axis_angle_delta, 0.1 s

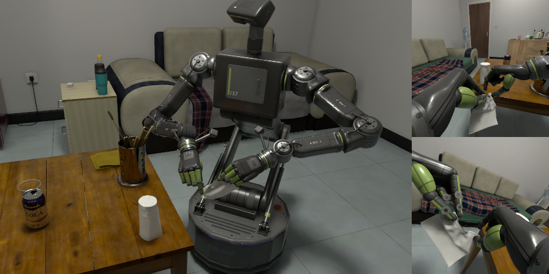R 512 -5 660, 22 43 -88, 89 29 37, 9, tips 15 30 124, 15 65 126, 6 43 74, -10 41 66, -21 39 60. L 476 53 700, 10 -70 -70, -92 21 -34, 0, tips 14 -40 125, 16 -52 126, 7 -45 64, -11 -42 57, -22 -41 52. Camera 1427 360 1323, -84 -33 -43, -39 92 5

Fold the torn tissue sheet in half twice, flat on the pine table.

right position: -0.9 0.9 -0.1; rotation: -0.46 0.83 0.33 6.1; thumb: 0.0 0.0 0.0; index: 0.0 0.0 0.0; middle: 0.0 0.0 0.0; ring: 0.0 0.0 0.0; little: 0.0 0.0 0.0
left position: -0.8 0.9 0.0; rotation: -0.03 0.06 -1.00 1.0; gripper: 0.1; thumb: 0.1 -1.2 -0.3; index: 0.1 0.9 -0.3; middle: 0.0 0.0 0.1; ring: 0.0 0.0 0.0; little: 0.1 0.1 0.1
